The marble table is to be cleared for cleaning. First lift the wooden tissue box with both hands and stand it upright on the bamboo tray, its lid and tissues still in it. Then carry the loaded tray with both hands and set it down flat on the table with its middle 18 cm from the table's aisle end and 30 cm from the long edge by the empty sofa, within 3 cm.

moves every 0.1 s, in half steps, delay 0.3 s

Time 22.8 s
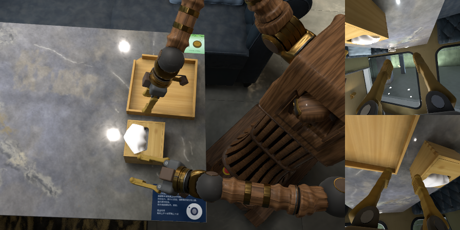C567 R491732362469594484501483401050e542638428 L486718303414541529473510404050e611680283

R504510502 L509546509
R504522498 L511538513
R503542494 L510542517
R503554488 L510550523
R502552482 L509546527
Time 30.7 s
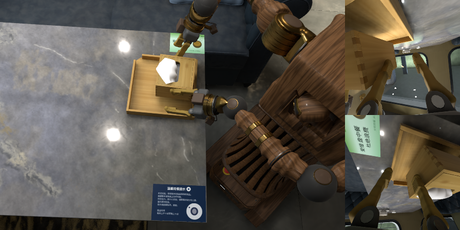C567 R516732413468594486498485401049e573705484 L510731364413541528474509404049e605692293

R502544496 L508544515
R504534498 L507534513
R504522502 L507520509
R504512504 L506510505e502528498
R504504504 Le507544495
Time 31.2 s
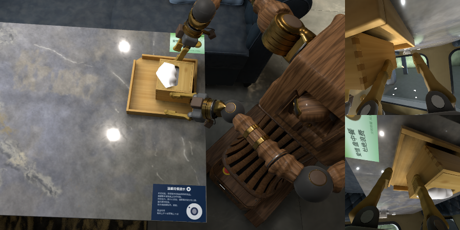C567 R516740413468594486498485401049e576705485 L510739364413541528473510404049e605697294

Le511560493
Le512568497
R500500504500500500490 L506500503498500500490e514568500
R493500513502500500500 L511502493498498498500
R480502522506502501500 L518502484495492493500
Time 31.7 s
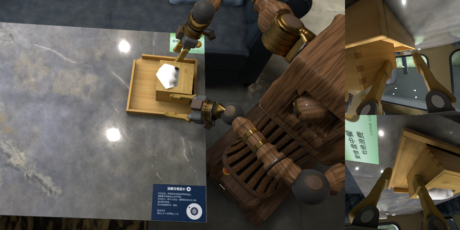C567 R516742414468594485498484401050e578706485 L510741364414541529472510404050e606703293

R459506526512504501500 L528504479491484487500
R439508524518506502500 L540506482486478480500
R425510520520506502500 L548510485484474478500
R424510518520506502500 L550510487482474478500
R436508515518506504500 L545510491484478480500
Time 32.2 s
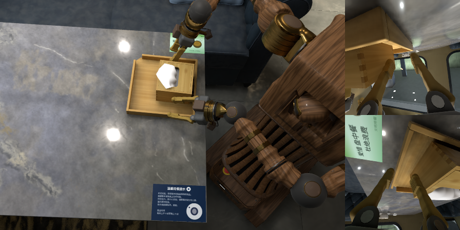C567 R512742416468594489497488401040e577705485 L513741362414545524477509403040e608711292

R455506511514506504500 L533506494488484485500e495492510
R475502507
L510500499
hold
hold
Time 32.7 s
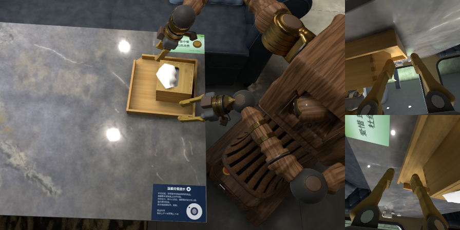C567 R499745419466594502493500400040e565701481 L520743359418558507492501400040e606706294

hold
R500508502 L504508500
R498518502 L506518501
R496530502498498500500 L506530501
R498536500 L504536502498502500500
R500532502 L502534502
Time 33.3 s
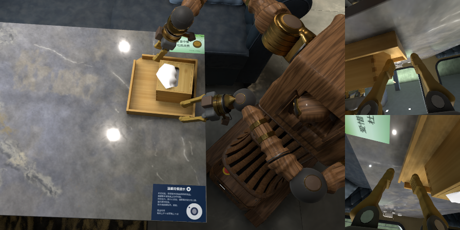C567 R498745419466594503493500400040e564700481 L521744359419559505493500400040e606706294

R502526502 L502526502
L502514500500500500500
hold
hold
R502500502500500500460 L504500502500500500460
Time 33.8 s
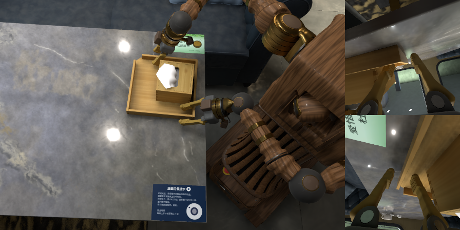C567 R497751419466594502493500400040e564700481 L521750359419559506493499400040e607709295

hold
hold
hold
hold
hold
